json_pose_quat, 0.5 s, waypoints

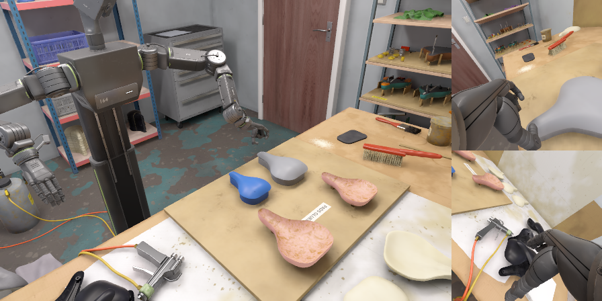R 425 -409 289, 4 0 -100, 100 8 4, 81, tips 13 -10 103, 18 89 104, 3 90 105, -11 90 102, -24 88 86. L 550 431 132, 39 -1 -92, -9 -100 -2, 31, tips 12 -9 91, 13 -69 92, 5 -36 62, -8 -34 56, -18 -33 50. Base. Camera 1305 -546 831, -61 60 -51, 72 69 -6
{"right": {"position": [0.425, -0.409, 0.289], "rotation": [0.016, 0.679, 0.734, 0.015], "gripper": 0.081, "thumb": [0.013, -0.010, 0.103], "index": [0.018, 0.089, 0.104], "middle": [0.003, 0.090, 0.105], "ring": [-0.011, 0.090, 0.102], "little": [-0.024, 0.088, 0.086]}, "left": {"position": [0.550, 0.431, 0.132], "rotation": [0.002, -0.979, 0.045, -0.199], "gripper": 0.031, "thumb": [0.012, -0.009, 0.091], "index": [0.013, -0.069, 0.092], "middle": [0.005, -0.036, 0.062], "ring": [-0.008, -0.034, 0.056], "little": [-0.018, -0.033, 0.050]}, "base": [0.000, 0.000, 0.000]}

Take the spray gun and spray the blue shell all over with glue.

{"right": {"position": [0.426, -0.409, 0.288]}, "left": {"position": [0.550, 0.431, 0.138], "thumb": [0.012, -0.008, 0.091], "middle": [0.005, -0.037, 0.063], "ring": [-0.008, -0.034, 0.055]}, "base": [0.000, 0.001, 0.000]}
